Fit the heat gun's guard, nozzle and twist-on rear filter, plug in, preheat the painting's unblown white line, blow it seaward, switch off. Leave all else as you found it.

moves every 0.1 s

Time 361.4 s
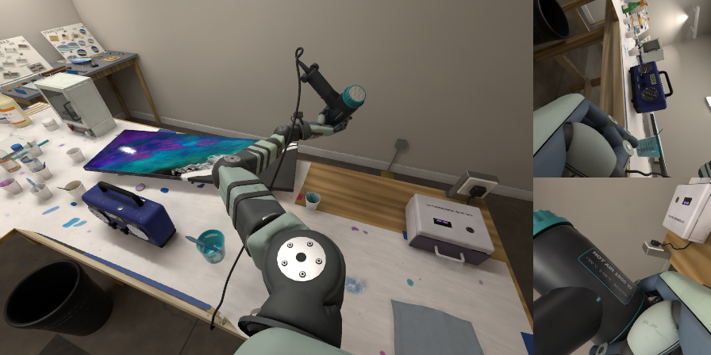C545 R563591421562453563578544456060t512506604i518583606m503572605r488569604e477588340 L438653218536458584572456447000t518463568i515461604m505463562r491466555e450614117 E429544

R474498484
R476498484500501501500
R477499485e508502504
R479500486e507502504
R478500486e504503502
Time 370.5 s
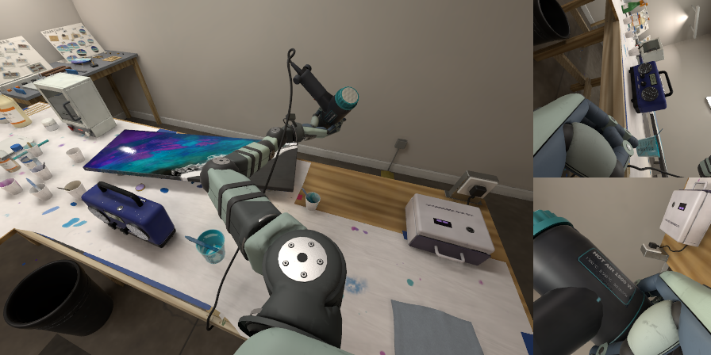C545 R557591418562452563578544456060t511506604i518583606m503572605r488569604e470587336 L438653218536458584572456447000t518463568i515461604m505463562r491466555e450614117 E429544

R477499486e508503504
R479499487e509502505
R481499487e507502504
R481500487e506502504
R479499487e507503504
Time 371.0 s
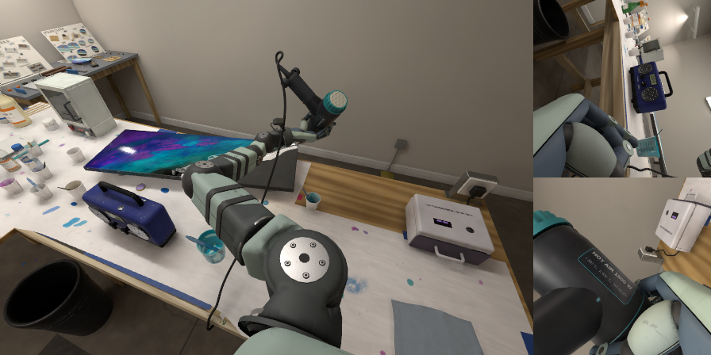C545 R548591412562453563578544456060t511506604i519583606m503572605r488569604e463585331 L438653219536458583572456447000t518463568i515461604m505463562r491466555e450614117 E429544

R478499487e506502504
R478498486e505502503
R480499486e506502504
R480499487e506501505
R480499487e505501505
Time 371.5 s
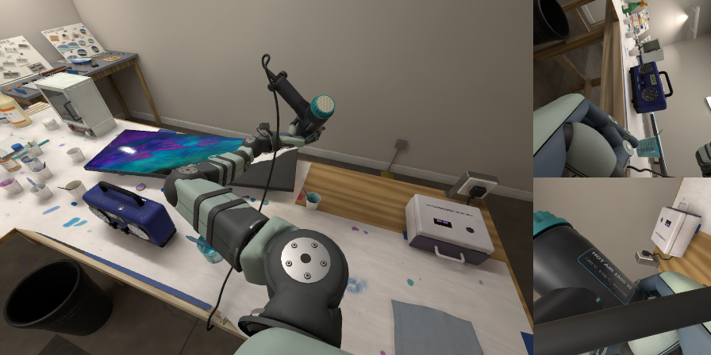C544 R538591406562453563578544456060t511506604i519583606m503572605r488569604e456584324 L438653219536458583572456447000t518463568i515461604m505463562r491466555e451615117 E429544

R479499488e505503504
R479499487e505502504
R479498487e505500505
R480499487e506501505
R480499488e504501505
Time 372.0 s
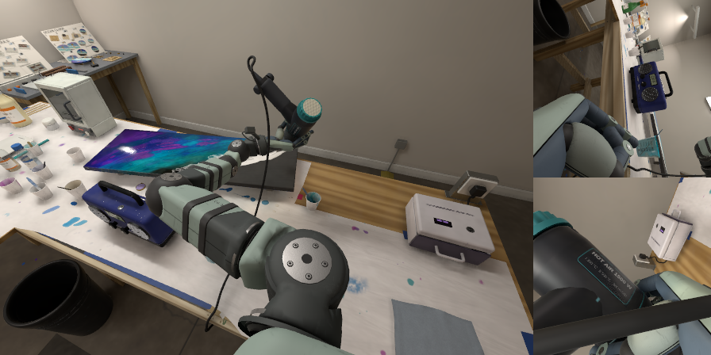C544 R528590401562453563578544456060t511506604i519583606m503572605r488569604e451582317 L438653219536458583572456447000t518463568i515461604m505463562r491466555e451614117 E429544

R479499488e504502504
R482499489e506502506
R496498497e512501517
R510499506e520502528
R519499512e524505533
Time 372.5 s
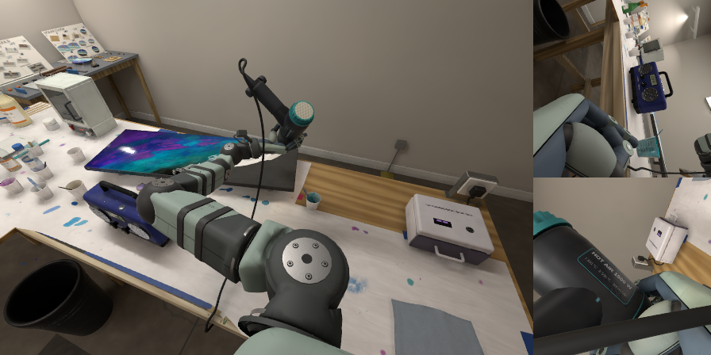C544 R525591399562453562578544456060t511506604i519583606m503572605r488569604e450582315 L438653219536458583572456447000t518463568i515461604m505463562r491466555e451615118 E429544

R521500512e526505533
R520499511e526505532
R518498510e528504532
R518498510e529505532
R519498510e530507531
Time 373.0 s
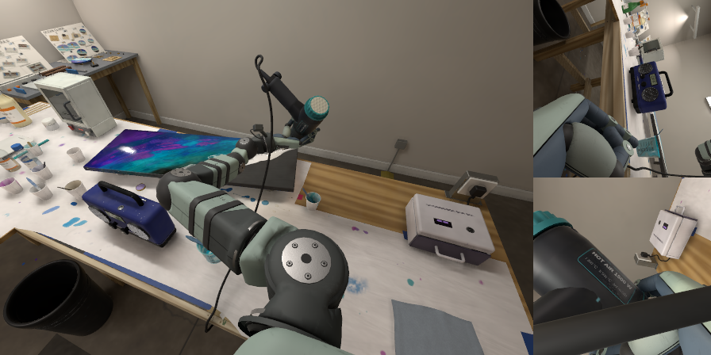C545 R536591405562453562578544456060t511506604i519583606m503572605r488569604e455583323 L438653219536458583572456447000t518463568i515461604m505463562r491466555e451614117 E429544

R520499510e531508530
R519499510e532508529
R518499510e535509529
R518499511e536509529
R518499511e539508529
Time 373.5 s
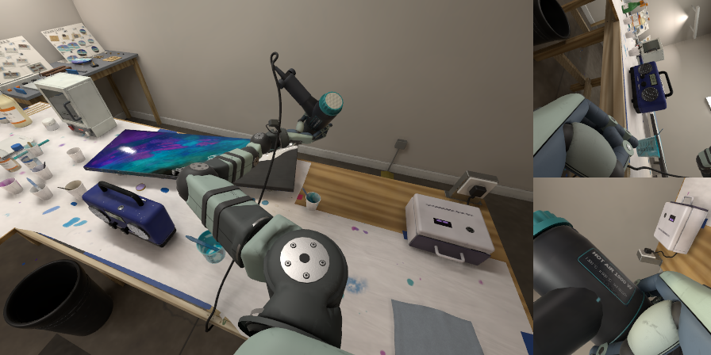C544 R547591412562452562578544456060t511506604i519583606m503572605r488569604e462585330 L438653219536458583572456447000t518463568i515461604m505463562r491466555e451614117 E429544

R519499510e540507528
R519499509
R519499509
R519499509
R519500509
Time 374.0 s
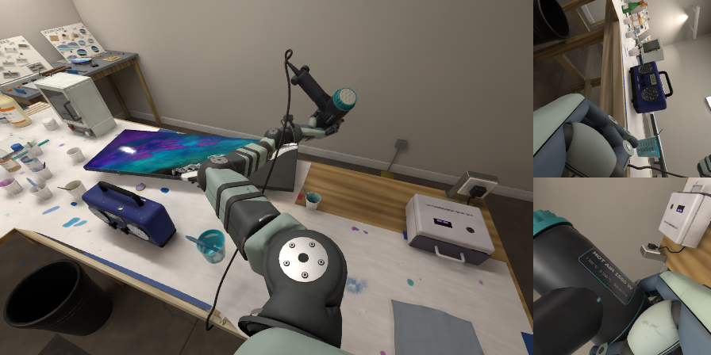C545 R558591418562452562578544456060t511506604i518583606m503572605r488569604e472587337 L438653218536458583572456447000t518463568i515461604m505463562r491466555e451614117 E429544

R519500509
R517499508
R510499504
hold
hold
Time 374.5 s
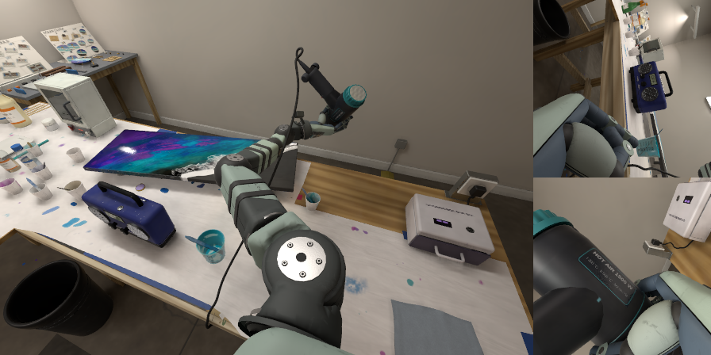C545 R565591423562452562578544456060t511506604i518583606m503572605r488569604e478588340 L438653218536458584572456447000t518463568i515461604m505463562r491466555e450614117 E429544

hold
hold
hold
hold
R497519487506501504500
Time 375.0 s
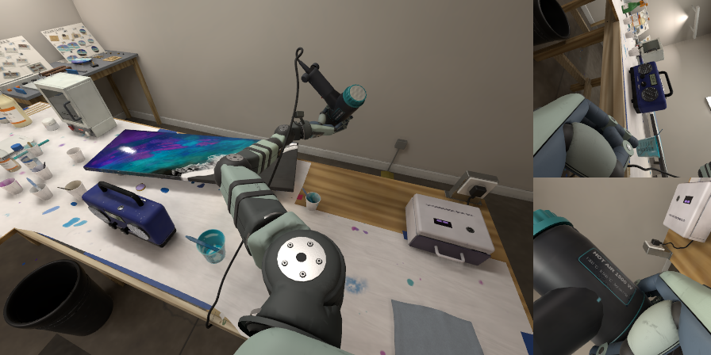C545 R565591423562452563578544456060t511506604i518583606m503572605r488569604e479588341 L438653218536458583572456447000t518463568i515461604m505463562r491466555e450614117 E429544

R496537477513501507500
R495547472516500508500
R496542474516500507500
R497535478514501506500
R496526482510501505500
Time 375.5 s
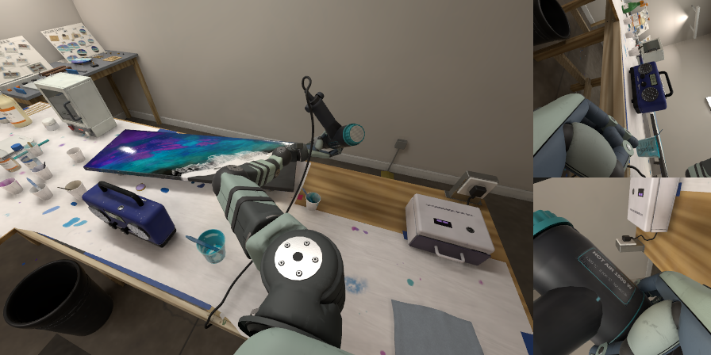C545 R564611412567445549573561469060t512506604i518584606m503572605r488569604e477595338 L438653219536458583572456447000t518463568i515461604m505463562r491466555e451614117 E429544

R490513485505500503500
R484504485
R479499486
R479499486
R479499487
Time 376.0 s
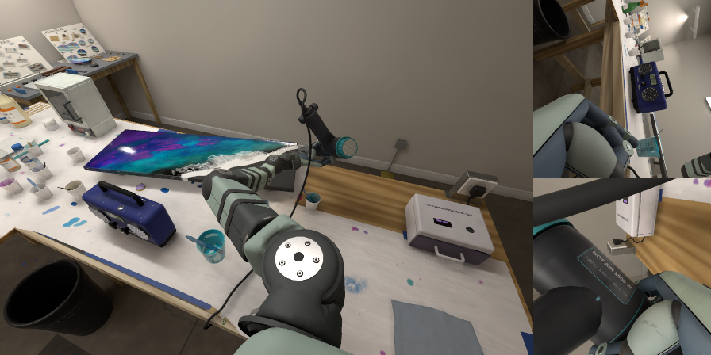C544 R557614406569444546572564472060t512506604i518584606m503572605r488569604e471594335 L438653219536458583572456447000t518463568i515461604m505463562r491466555e451614117 E429544

R480499487e508505504
R480499487e507504504
R480499487e506504503
R480498487e505505502
R479498487e505505502
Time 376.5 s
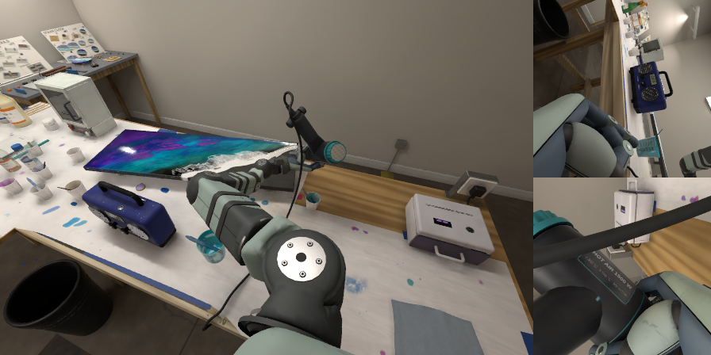C544 R547614400569444546571564472060t512506604i518584606m503572605r488569604e464592330 L438653219536458583572456447000t518463568i515461604m505463562r491466555e450614117 E429544

R479499486e505504503
R479499486e505504503
R480499487e505504503
R480498488e504504502
R480499487e505504503
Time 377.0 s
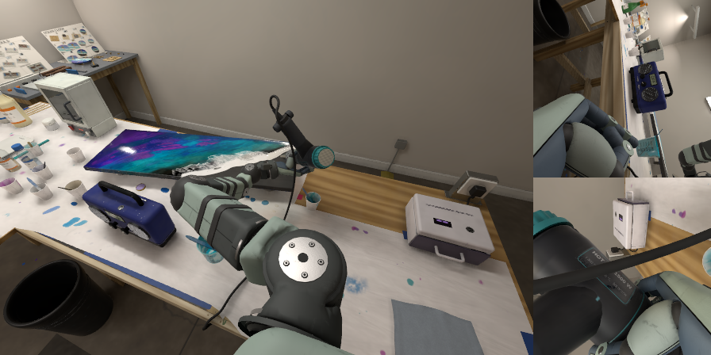C544 R537614394569444546571564472060t512506604i519583606m503572605r488569604e457590324 L438653219536458583572456447000t518463568i515461604m505463562r491466555e451614118 E429544

R480499487e504503503
R479499487e505502504
R479499487e504503503
R480499488e504505502
R481499488e504504503
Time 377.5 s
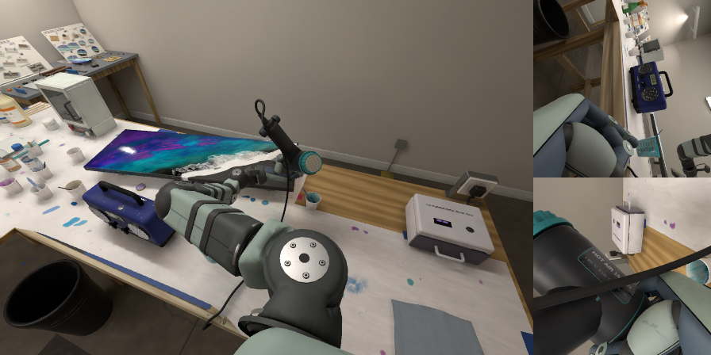C544 R528614389569444546571564472060t512506604i519583606m503572605r488569604e452588318 L438653219536458583572456447000t518463568i515461604m505463562r491466555e451614118 E429544

R487498492e508502509
Re511504514
hold
hold
hold
